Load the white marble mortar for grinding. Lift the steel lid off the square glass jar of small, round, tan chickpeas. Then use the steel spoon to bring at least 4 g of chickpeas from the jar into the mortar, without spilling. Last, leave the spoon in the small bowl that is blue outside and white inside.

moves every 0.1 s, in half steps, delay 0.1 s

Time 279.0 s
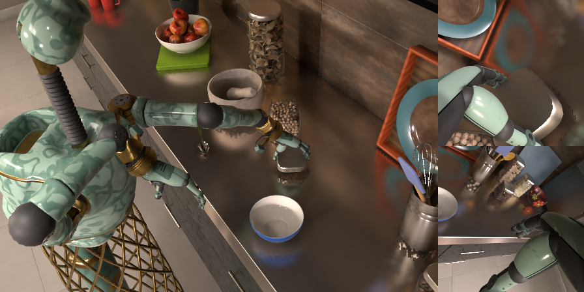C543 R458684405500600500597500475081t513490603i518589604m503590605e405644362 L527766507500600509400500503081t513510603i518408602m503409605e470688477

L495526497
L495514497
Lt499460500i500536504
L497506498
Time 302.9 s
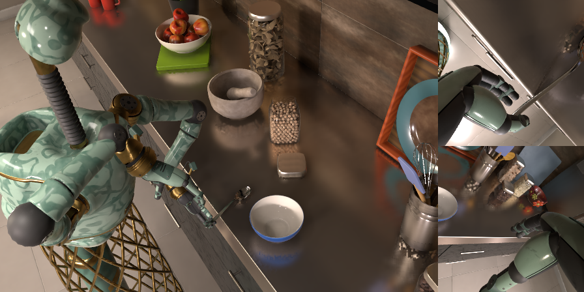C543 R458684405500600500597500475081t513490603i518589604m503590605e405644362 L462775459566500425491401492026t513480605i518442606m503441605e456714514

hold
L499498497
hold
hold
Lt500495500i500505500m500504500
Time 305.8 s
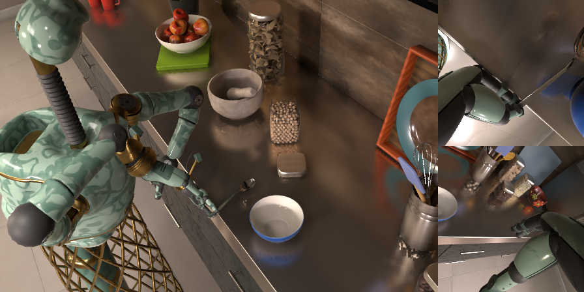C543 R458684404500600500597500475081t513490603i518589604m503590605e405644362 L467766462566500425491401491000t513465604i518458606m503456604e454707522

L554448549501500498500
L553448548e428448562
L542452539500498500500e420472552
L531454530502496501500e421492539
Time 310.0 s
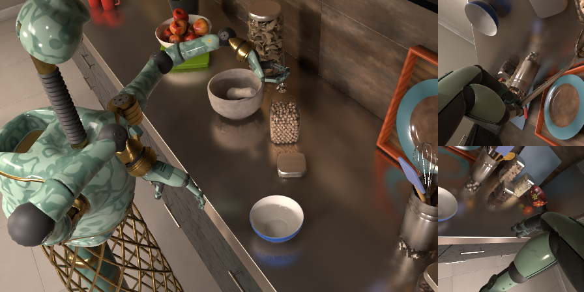C543 R458684405500600500597500475081t513490603i518589604m503590605e405644362 L525694526599514496510447584000t513465604i518458606m503456605e432686540

hold
hold
L500500496497494498500
L505500496490486497500
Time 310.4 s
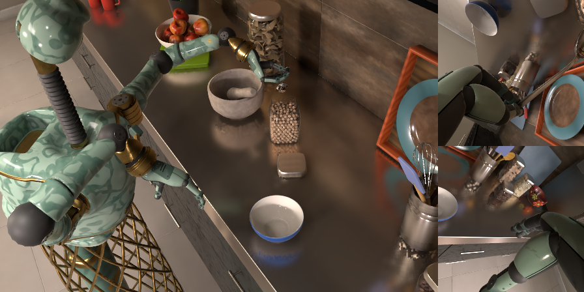C543 R458684405500600500597500475081t513490603i518589604m503590605e405644362 L525694525599514496510447584000t513465604i518458606m503456605e432686540

L510502499485478493500
L512504500482472491500
L512508500482472491500
L511512502480474490500
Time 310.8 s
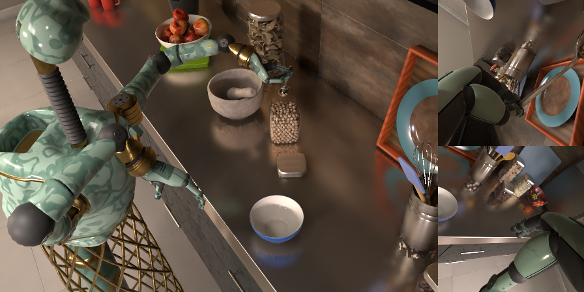C543 R458684405500600500597500475081t513490603i518589604m503590605e405644362 L528695526599510511495456590000t513465604i518458606m503456605e430687541

L503524507478480489500
L496536514480486490500
L492542516489492496500
L494538510498496499500
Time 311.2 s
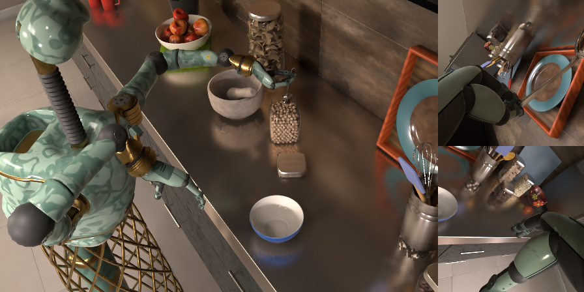C543 R458684405500600500597500475081t513490603i518589604m503590605e405644362 L530700528597505525478471593000t513465604i518458606m503456605e428687542

L497532498508500502500
L499528490513502506500i496533477m501512493
L501528487516500508500
L501526487516500508500
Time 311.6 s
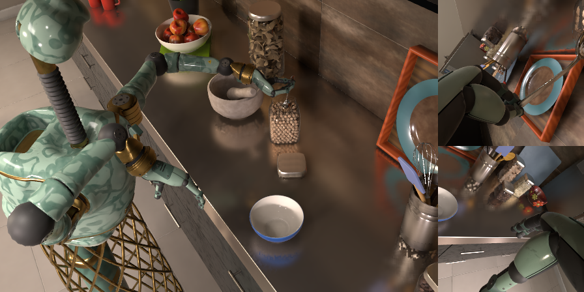C543 R458684405500600500597500475081t513490603i518589604m503590605e405644362 L530708530596506526477467592000t513465604i518458605m503456605e428688542

L502524485517500510500
L502520485519500511500
L502520485520500510500
L503520483520500510500
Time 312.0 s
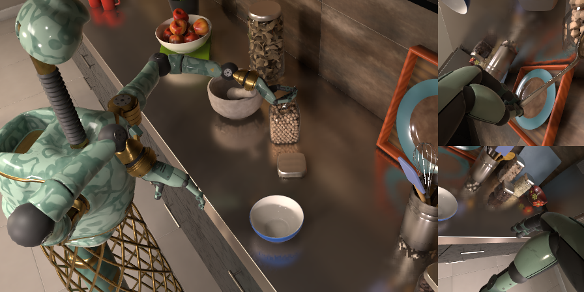C543 R458684404500600500597500475081t513490603i518589604m503590605e405644362 L531714527596509527480454586000t513465604i518458605m503456605e431688541

L502520485520500510500
L502520485521500508500
L502520485523500509500
L502520485522500511500
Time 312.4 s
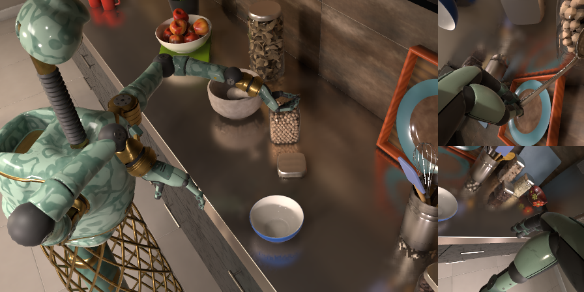C543 R458684405500600500597500475081t513490603i518589604m503590605e405644362 L532719524595511528484440578000t512465604i518458605m503456605e435689539

L502520485522500511500
L501520487522500511500
L501522487524500510500
L501522487524500510500
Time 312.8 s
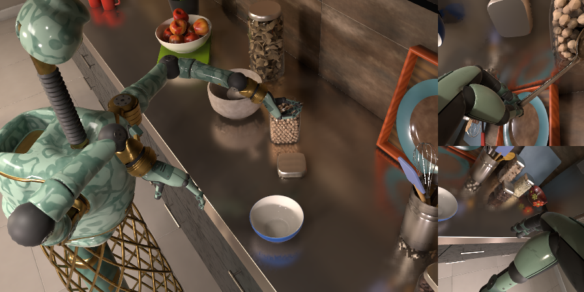C543 R458684405500600500597500475081t513490603i518589604m503590605e405644362 L533723521594514530489427567000t512465604i518458605m503456605e439689537

L500522488522500511500e525512482
L499522490522500511500
L500522488525500513500
L502518485528500512500
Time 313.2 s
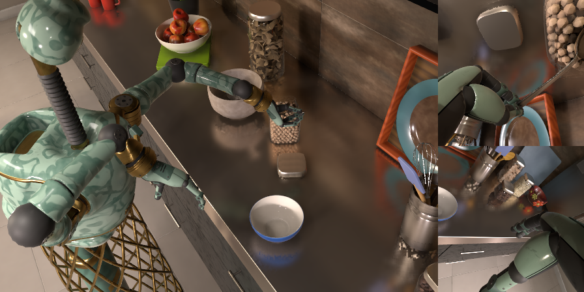C543 R458684404500600500597500475081t513490603i518589604m503590605e405644362 L534729519593516533496416553000t512465604i518458605m503456605e444691535

L503516483528500512500
L504516481528500512500
L503518483529500513500
L501518487531500514500
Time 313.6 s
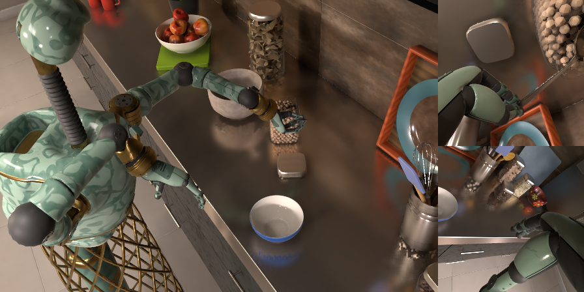C543 R458684405500600500597500475081t513490603i518589604m503590605e405644362 L536733516591518537504406535000t513465604i518458606m503456605e450692530

L500516488531500514500
L499514490533500515500
L498510492533500515500
L500508493531500514500
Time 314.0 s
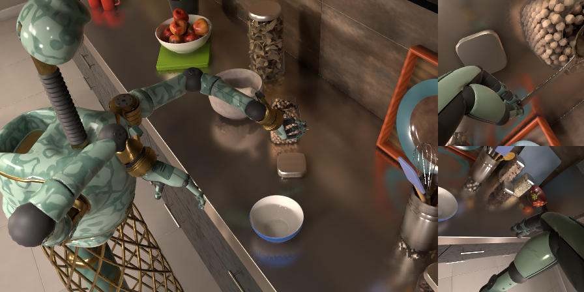C543 R458684405500600500597500475081t513490603i518589604m503590605e405644362 L537737514589519541515402511000t513465604i518458606m503456605e457692523

L499504495527500514500
L496500495520500510500
L495498497511500504500
hold
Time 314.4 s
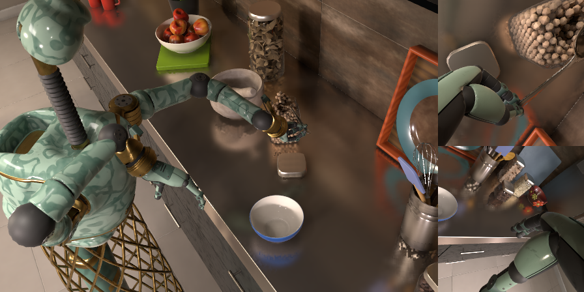C543 R458684404500600500597500475081t513490603i518589604m503590605e405644362 L537738513587519545525403492000t513465604i518458606m503456605e462693517

hold
hold
hold
hold
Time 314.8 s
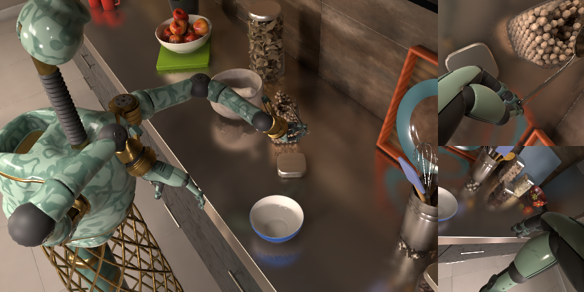C543 R458684405500600500597500475081t513490603i518589604m503590605e405644362 L537738513587518545525404491000t513465604i518458606m503456605e462693516

hold
hold
hold
hold
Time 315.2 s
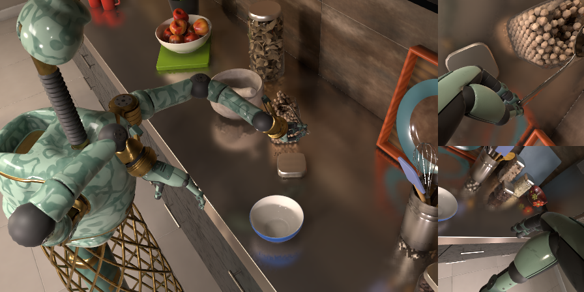C543 R458684405500600500597500475081t513490603i518589604m503590605e405644362 L537738513587518545525404491000t513465604i518458606m503456605e462693516

hold
hold
hold
Lt508460470i496534476
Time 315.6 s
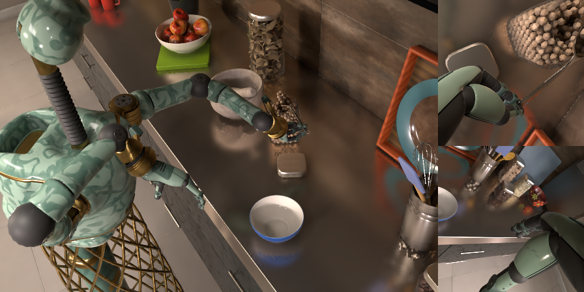C543 R458684405500600500597500475081t513490603i518589604m503590605e405644362 L537738513587518545525404491000t513465604i518458606m503456605e462693516

hold
L496500500502500501500
L496502500506500501500
L496506500511498502500
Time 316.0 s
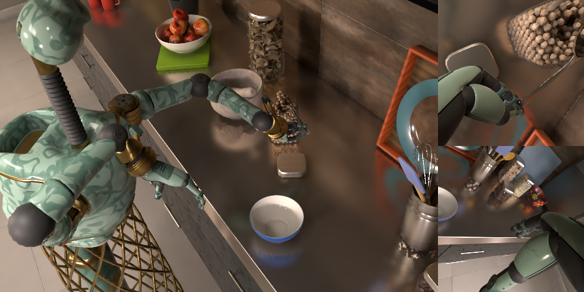C543 R458684405500600500597500475081t513490603i518589604m503590605e405644362 L537738513587519545525404490000t513465604i518458606m503456605e462693516

L496510502512498503500
L496512502514500504500
L496512502516500505500
L495510501514498504500
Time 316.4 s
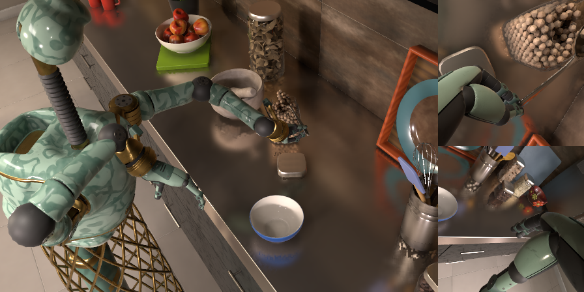C543 R458684405500600500597500475081t513490603i518589604m503590605e405644362 L537741514587516547528406482000t513465604i518458606m503456605e463694513

L495506501512498503500
L495504501508500502500
hold
hold
